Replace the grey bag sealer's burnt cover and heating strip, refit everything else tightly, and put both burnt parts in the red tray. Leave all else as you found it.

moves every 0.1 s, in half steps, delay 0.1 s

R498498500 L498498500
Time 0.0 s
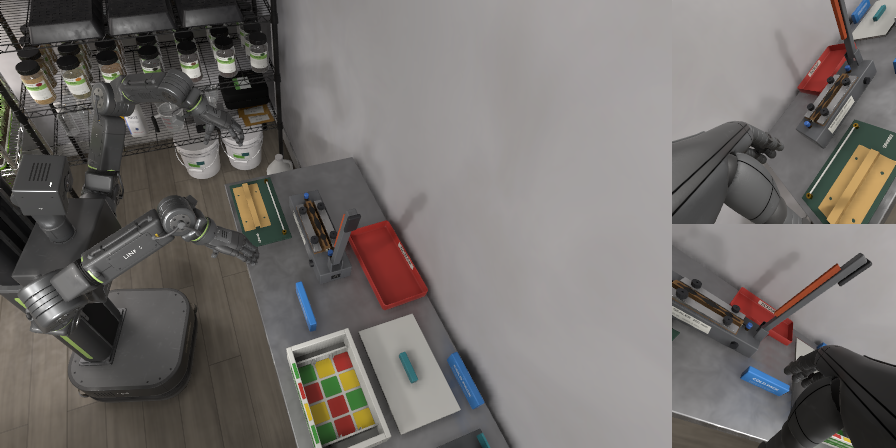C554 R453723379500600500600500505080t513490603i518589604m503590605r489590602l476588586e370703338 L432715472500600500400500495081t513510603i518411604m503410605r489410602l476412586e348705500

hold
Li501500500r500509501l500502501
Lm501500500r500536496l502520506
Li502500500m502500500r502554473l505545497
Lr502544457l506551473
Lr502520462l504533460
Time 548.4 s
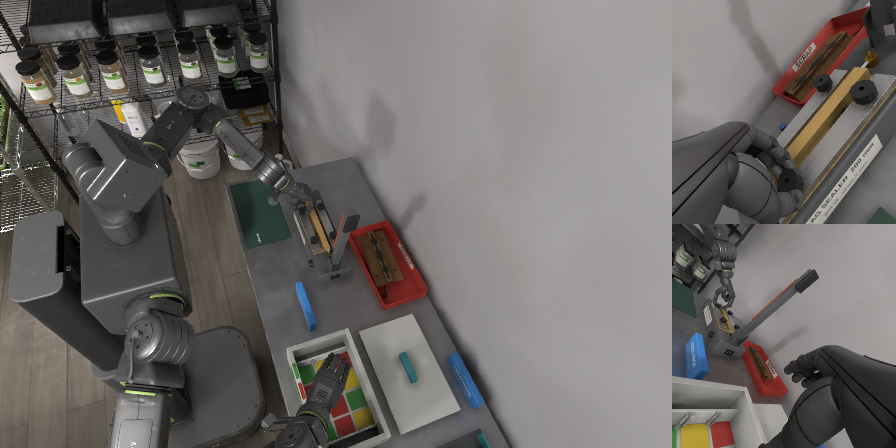C554 R510737309517589542535455582080t513489603i518589604m503589605r489590602l476588586e430714239 L492764449500600500401500487017t513475603i520446605m505445604r492466551l482467546e409699489

L497498500500518500500t502477491i498512496m500511496r500500498
L496500502500558500500t502476491r500499498l500499498
L496500502499594502500t502475490i498513495m500513495r500499498
L496500502500612500500t502474489i498515495m500514495
L497500503500616500500t502470485i497518493m500517492r500499499l500499499
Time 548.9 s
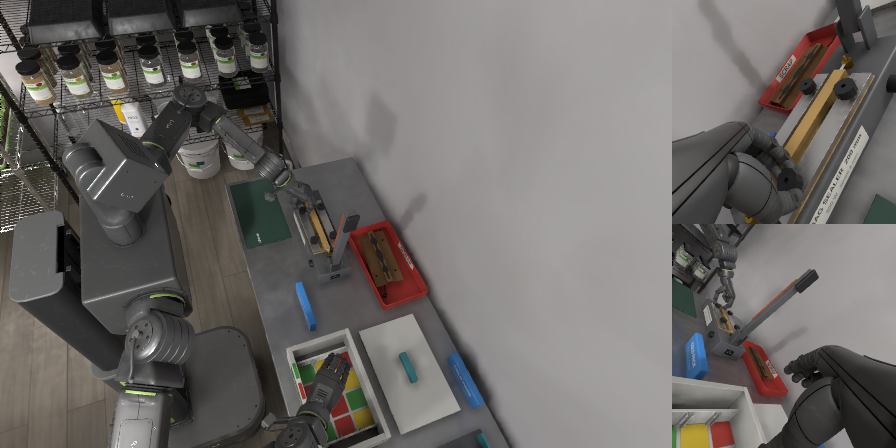C554 R510737309517589542535455582080t513489603i518589604m503589605r489590602l476588586e430714239 L491764449499600500401499513016t513474603i520445605m505445604r492466548l482466544e407698489

L499500504498620499500t503467482i497520492m499519491
L500498503498624499500m499519491
L500498503496628499500t502467482r500499499l500499500
L502498501496630499500t500467482
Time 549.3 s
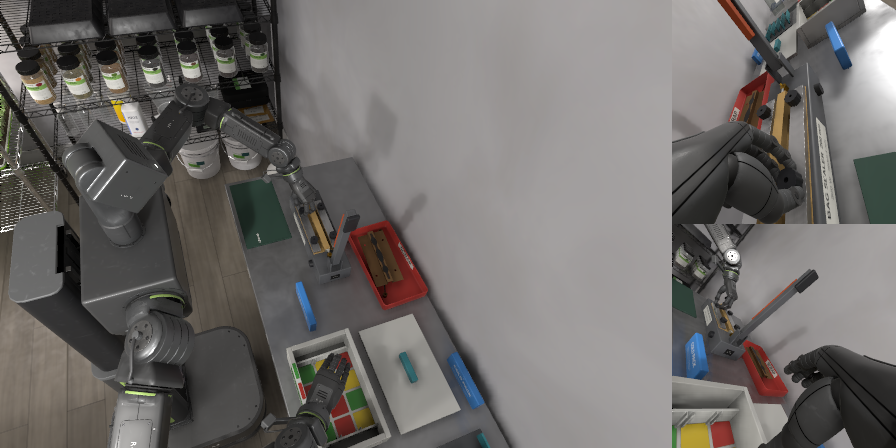C554 R510737309517589542535455582080t513489603i518589604m503589605r489590602l476588586e430714239 L492764449499600502431498572014t516473603i521445605m502447604r492465548l482465543e410698488

L500498500497630500500e594522467
L498498499497618500500e592504463
L498498499499580502500t496467482
L496498499500542500500
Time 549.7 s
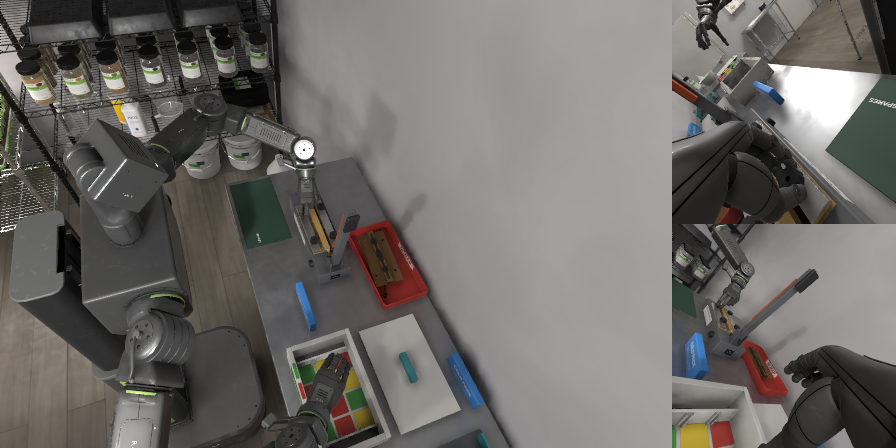C554 R510737309517589541535455582080t513489603i518589604m503589605r489590602l476588586e430714239 L492764449500600500497500600015t519473603i521445605m505447604r492464547l482465543e424702484

L494498500500514500500
Lt496467482m499515492
hold
hold
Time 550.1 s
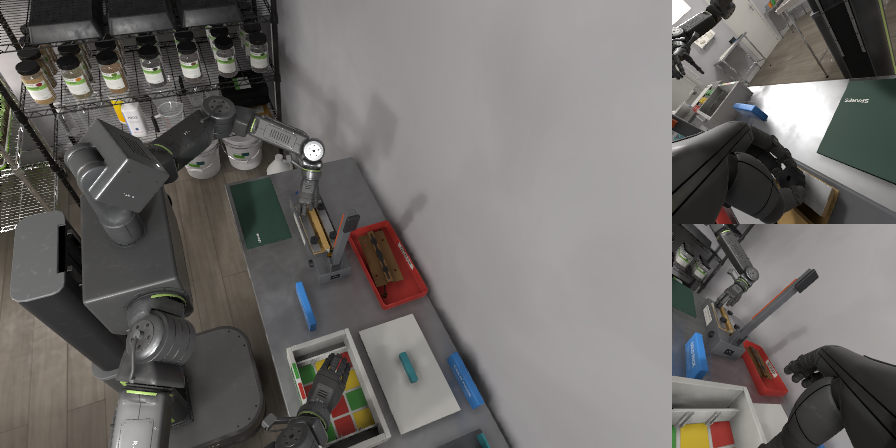C554 R510737309517589542535455582080t513489603i518589604m503589605r489590602l476588586e430714239 L493764449500600500515500599015t516473603i521444605m505448604r492464547l482465543e428701482

Lt498474488i496517494m501512494
L496498499t499490497i498505499m501505498
Lt501501500i500499500m501500500
Lt501501500i500498500m500499500
Lt500501500i500498500m500498500
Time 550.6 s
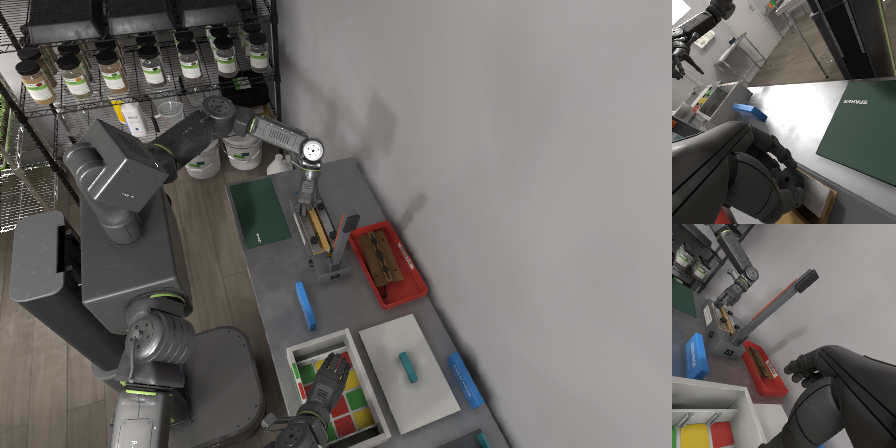C554 R510737310517589542535455582080t513489603i518589604m503589605r489590602l476588586e430714239 L492764449500600500515500599017t516475604i522444605m503447605r492464547l482465543e428701482

Lt499501500i500498500m500498500
L496498499t499505500i500495500m501495500r500500501l500500501
Lt498507500i499496500m501493500r500500503l500501503
Lt498506500i499498500m502493500r500501503l501503503
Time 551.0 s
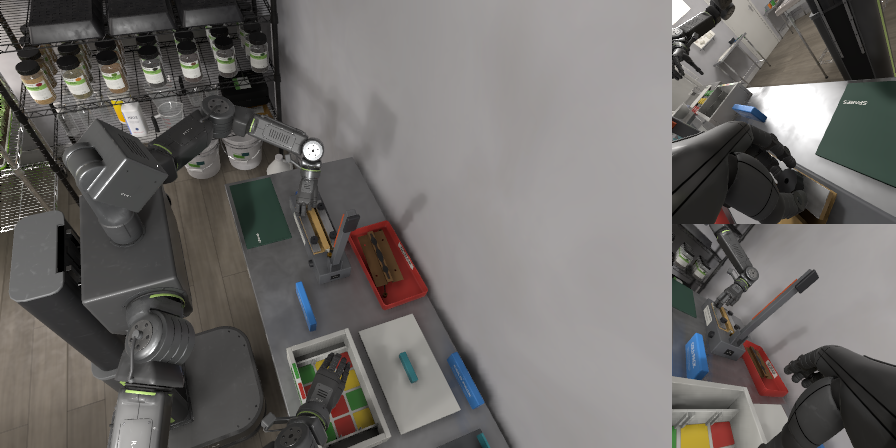C554 R510737310517589541535455582080t513489603i518589604m503589605r489590602l476588586e430714239 L492764449500600500515500599025t515479604i522440605m504442605r492464547l481465543e428701482

Lt498503501i499500500m501497501r500502505l500501503
Lr500501503l501502503
Li499500500m500501500r500500503
Lt499499500r500500502l501501502
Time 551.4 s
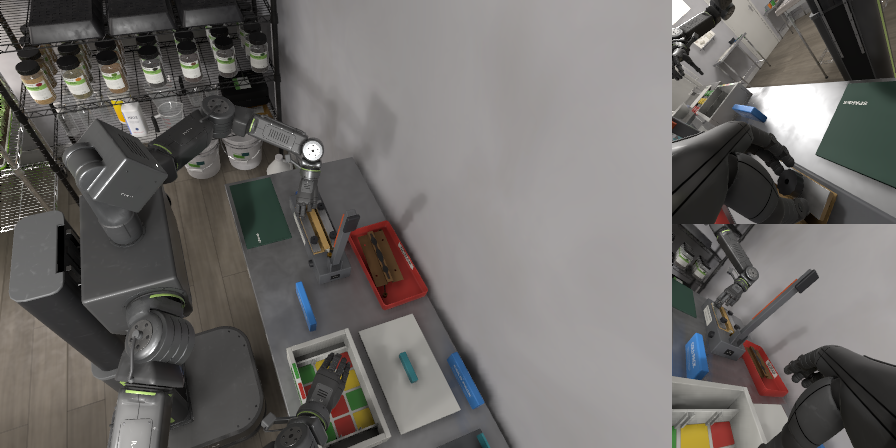C554 R510737310517589541535455582080t513489603i518589604m503589605r489590602l476588586e430714239 L492764449500600500515500599032t513483605i520439605m505438606r492466553l482468548e428701482

hold
Lr500500502l500500501
hold
Lr500500501l500500501
L497500500500478500500
L497500500501436498500l500499501
L496500502500414500500t500494500i500505500m500505500e434488528
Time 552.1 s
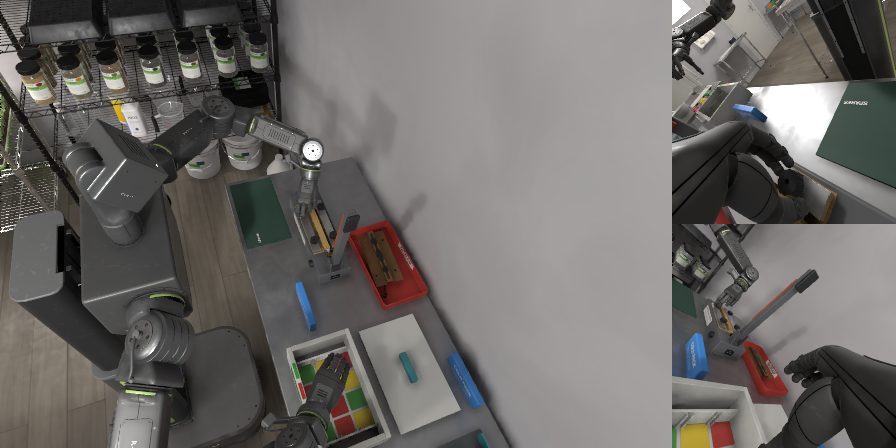C554 R510737309517589541535455582080t513489603i518589604m503589605r489590602l476588586e430714239 L492764449500600500513500599031t513482605i520439605m505439605r492466555l482468550e428701482

L496498502498432499500i500511500m500510500
Lt500494500i500506500m500510500
Lt500495500i500506500m500502500
Lt500500499i500502499m500501499
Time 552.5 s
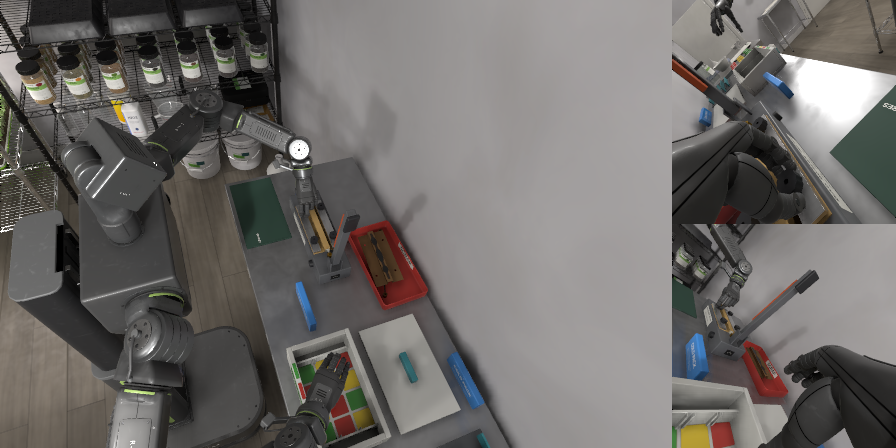C554 R510737310517589542535455582080t513489603i518589604m503589605r489590602l476588586e430713239 L492764449500600500475500597020t513477605i520445606m505445606r492466555l482467550e419700486

Lt501490497i499507498m500506497l500500499
Lt501480493i498511496m500511496r500500497l500500498
Lt503471488i497516494m499515493
Ll501500498
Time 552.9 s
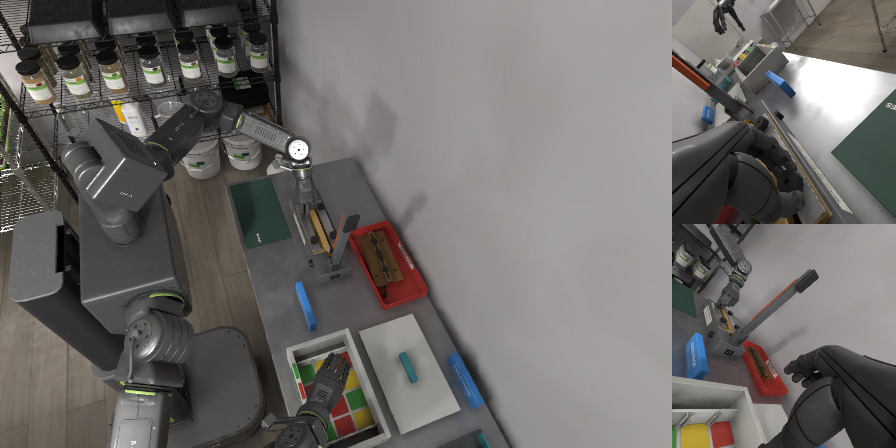C554 R510737309517589541535455582080t513489603i518589604m503589605r489590602l476588586e430713239 L492764449500600500474500597017t513475604i520446606m505445605r492466554l482467549e419700486

Li498516494m500515493r499500498l501500498
Lt502474489i498516494r499500498
L499498502500510500500t503469485i497519493m500517492r500500498l500500498
L499498502503550500500t502470486i496517493r500500498l500500498
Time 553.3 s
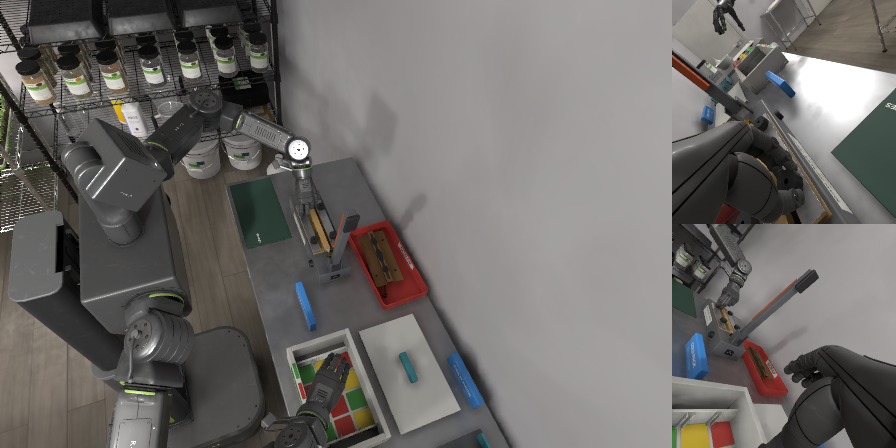C554 R510737309517589541535455582080t513489603i518589604m503589605r489590602l476588586e430713239 L492764449500600500474500597016t514475604i521447605m506446605r491466551l483467547e419700486

L499498502501584498500t502469484i497518492r500500498
L500498503500576500500t501468484i497520492m499518492r500499498l500499498
L499498502499546502500t498469485m499516493r500499498
Lt494470485
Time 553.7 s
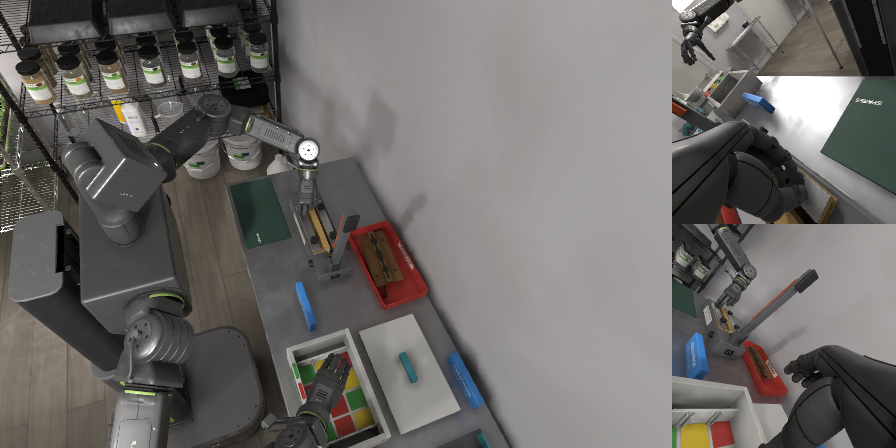C554 R510737309517589541535455582080t513489603i518589604m503589605r489590602l476588586e430713239 L492764449500600500508500600014t520474604i521446606m506448605r492466549l482467545e426701483

Lt492471486i497520492m498513493r500499499l500499499
Lt491473487i498520492m500512494
Lt491474488i499519492
Lt492477490i500517494m500510495
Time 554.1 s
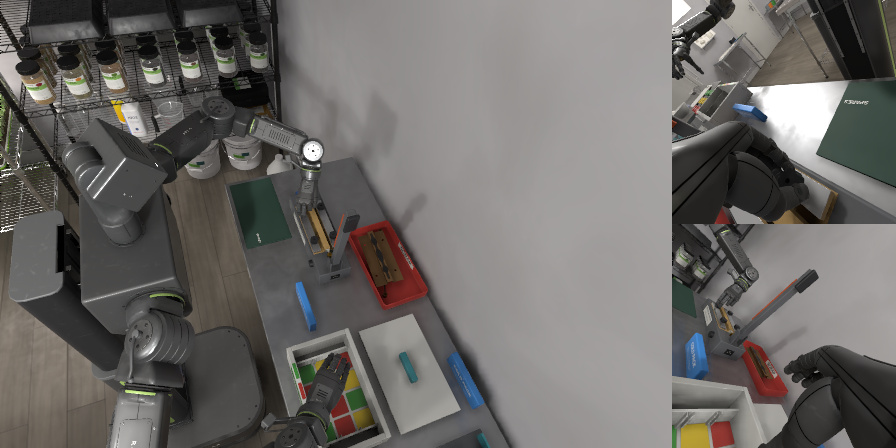C554 R510737309517589542535455582080t513489603i518589604m503589605r489590602l476588586e430713239 L492764449500600500515500599014t520473604i518445606m504448605r492464547l482465543e428702482

Lt496490497i500507498m500504498
L496498502t500500499i499500500m499500500
Lt500501500i499499500m500499500
Lt500502500i499499500m500498500
Lt499502500i499498500m500498500
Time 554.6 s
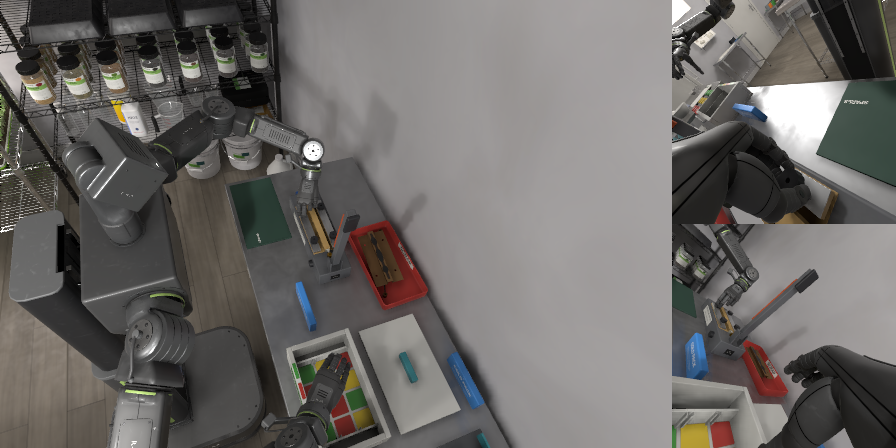C554 R510737309517589542535455582080t513489603i518589604m503589605r489590602l476588586e430713239 L492764449500600500515500599019t521476604i518443606m504446605r492464547l482465543e428702482

Lt499504500i499496500m500496500
Lt496506501i501495500m501493500r500501504l500500502
Lt494505501i502497500m501492500r500501503l500501503
Li502499499m501496500r500502504
Lt496501500i502501499m501500500r500501504l501502504
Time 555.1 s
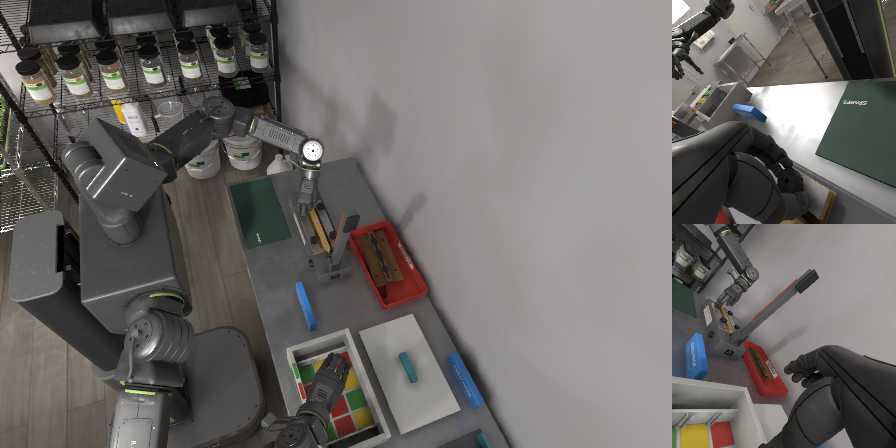C554 R510737310517589541535455582080t513489603i518589604m503589605r489590602l476588586e430713239 L492764449500600500515500599030t517481605i518438606m504439605r492465550l482465545e428702482

hold
Lt498501500r500499503l500501503
Lr500500502
Ll500500501
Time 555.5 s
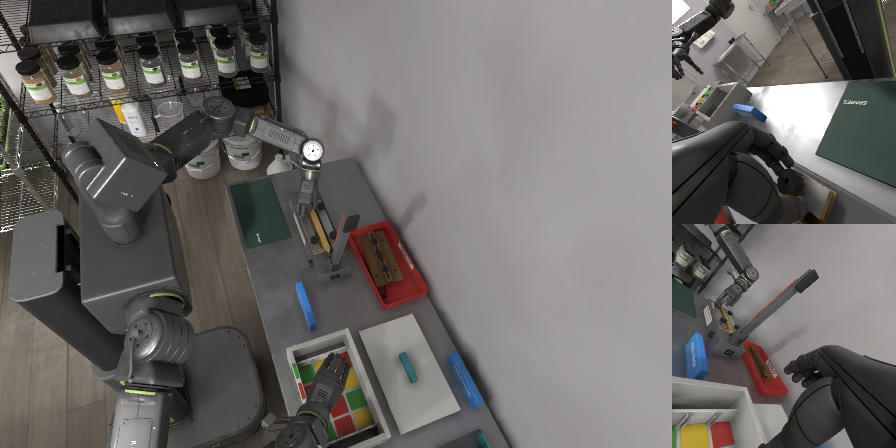C554 R510737310517589541535455582080t513489603i518589604m503589605r489590602l476588586e430713239 L492764449500600500515500599031t513482605i520439605m505439605r492466554l482468549e428702482

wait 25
L497478500500482500500
L500460500500462500500e465476517
L507454504501428498500e448470524
L515462507501402498500e438470526
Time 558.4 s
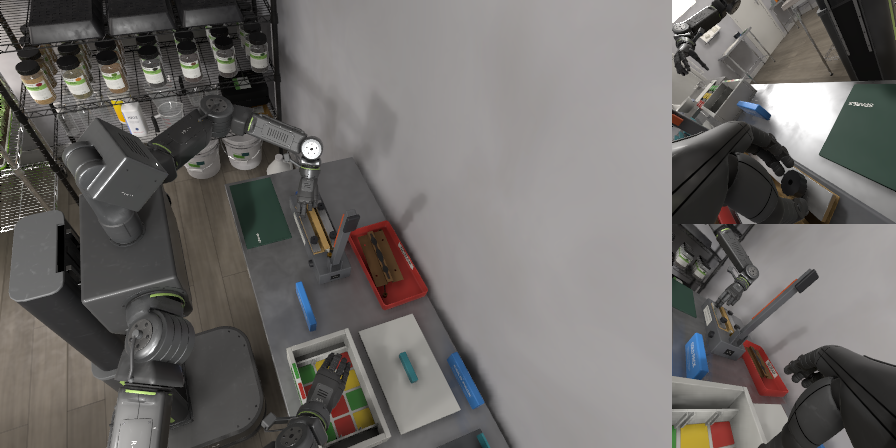C554 R510737310517589541535455582080t513489603i518589604m503589605r489590602l476588586e430713239 L492761449500600500507500600031t513483605i520439605m505439605r492466555l482468550e426700483

L525476511498382499500e437476525
L532490512498376499500e450472515
L538496514498374499500
L539500512500374497500
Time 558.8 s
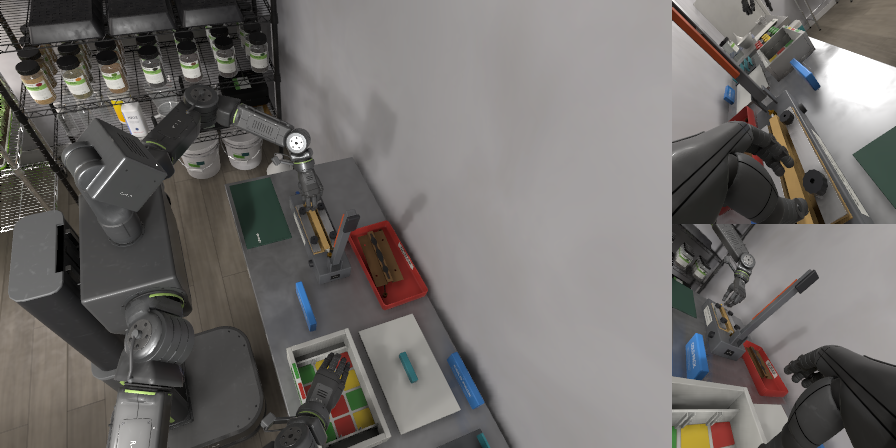C554 R510737310517589542535455582080t513489603i518589604m503589605r489590602l476588586e430713239 L496757451499600501448499585031t513483605i520439605m505439605r492466555l482468550e416695487

L538500511500376497500
L536502510498378496500e515486494
L532510509500378497500e531510492
L528520508501380496500e546524486
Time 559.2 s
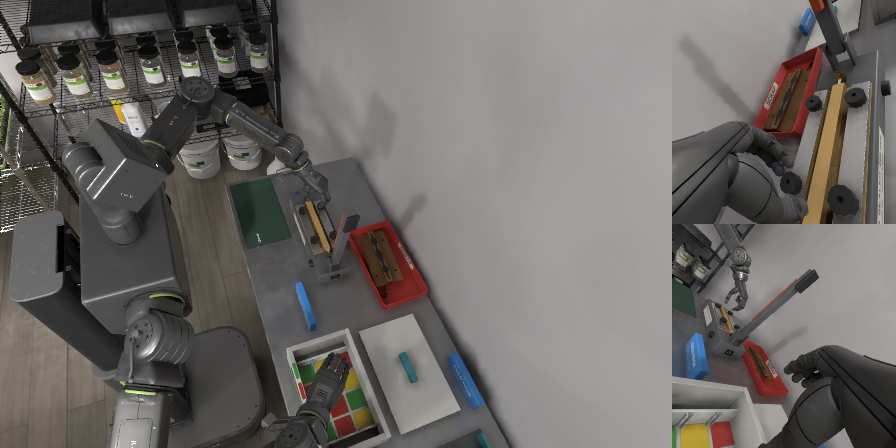C554 R510737310517589541535455582080t513489603i518589604m503589605r489590602l476588586e430714239 L502757453498600500405498530031t513483605i520439605m505439605r492466555l482468550e415690487

L519530506502404494500
L510536503502436494500t500497500i500502500m500502500
L503528503503468497500t500494500i500507500m500508500
L499518502i500510500
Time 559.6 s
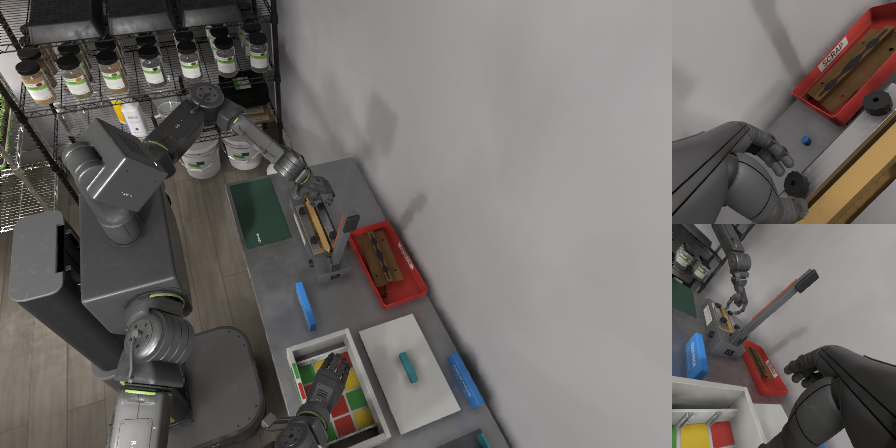C554 R510737309517589541535455582080t513489603i518589604m503589605r489590602l476588586e430713239 L506762454500600499404500472030t513482605i520439605m505439605r492466555l482468550e421694485

Lt500495500i500504500
Lt500495500i500499500m500499500
Lt500496499i499503499m500503499
Lt501486495i498510497m500509496r500499498l500499499
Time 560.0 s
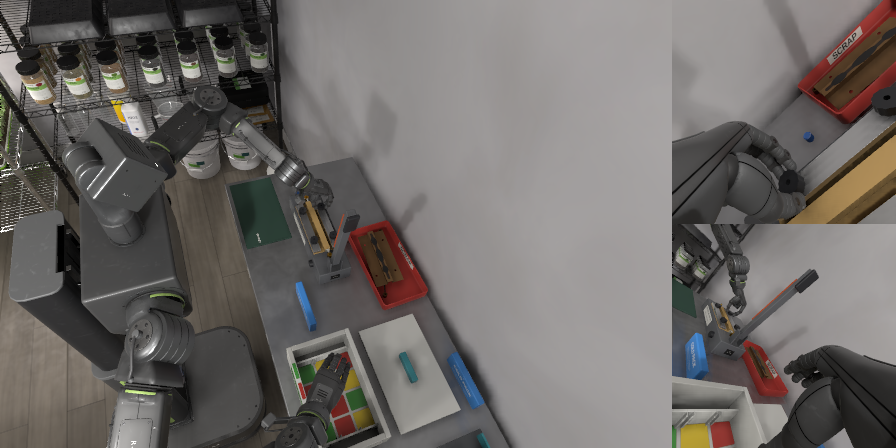C554 R510737309517589541535455582080t513489603i518589604m503589605r489590602l476588586e430713239 L507764454500600500406500467020t513477605i520444606m505445606r492466555l482468550e423695484

Lt503476490i498516495m499514494r500500497l501500498
Lt503473488i498517494m499515493l501500498
Lt503476490i498515495m499513495r500500498l501500498
Lt503478491i497513496m500512495r500500498l500500498
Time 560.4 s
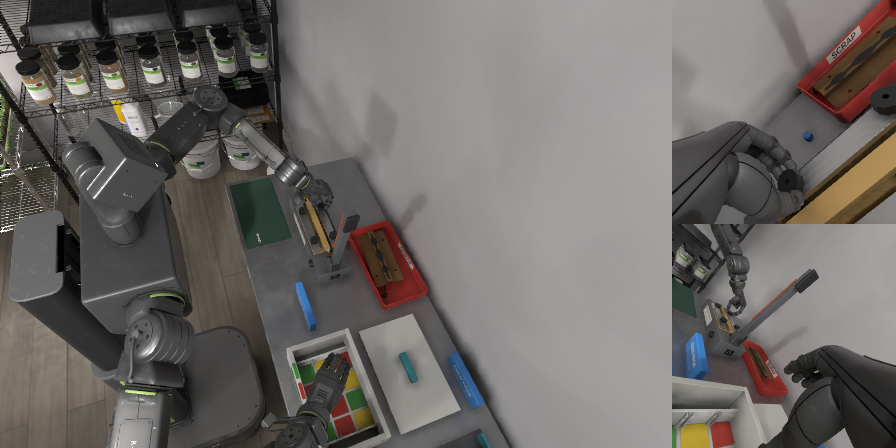C554 R510737309517589541535455582080t513489603i518589604m503589605r489590602l476588586e430713239 L506764454500600500405500467016t512475604i521447605m504446605r492466553l483467548e423695484

Lt503477491r500500498l500500498
L496500502500522500500t504470485i497517493m500516492r500500498l500500498
L494500500499566502500t505468484i497519492m500517492r500500498
L494500500499602502500t505464481i496522491m500520490r500500498l500499498
L495500503499614502500
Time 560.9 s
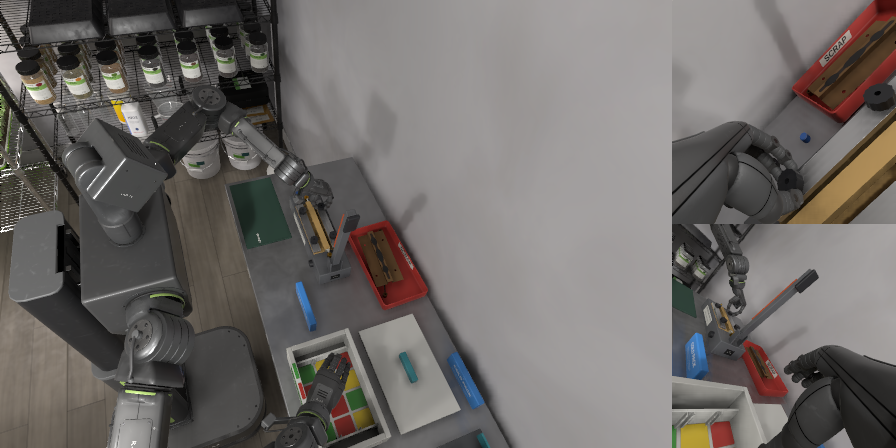C554 R510737309517589542535455582080t513489603i518589604m503589605r489590602l476588586e430713239 L506764454499600500402499479014t513473604i522447605m504446605r492466550l482467545e421695485

L497500503498610499500t504466482m500521490r499499498
L499500504500608497500t504467483i495521491m499520490l500499499
L500500503500614497500t503470485i495520492m499519491
L500500503498622499500t501471486i495519492m501516492r500499499
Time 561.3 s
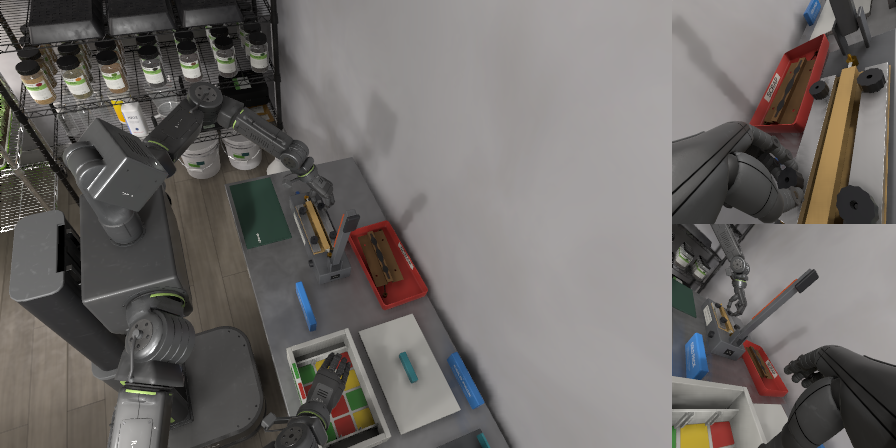C554 R510737309517589542535455582080t513489603i518589604m503589605r489590602l476588586e430713239 L506764454499600501409498542014t515473604i522447605m504447605r492466548l482466544e419694486

L500500503497636500500t498473488i495519493m503513494
L502498501497640500500t496475489r500499499e595540450
L497498497496608499500t493476489i498519493m501512494r500499500
L494498498496562499500t490478491i498518494m500511495
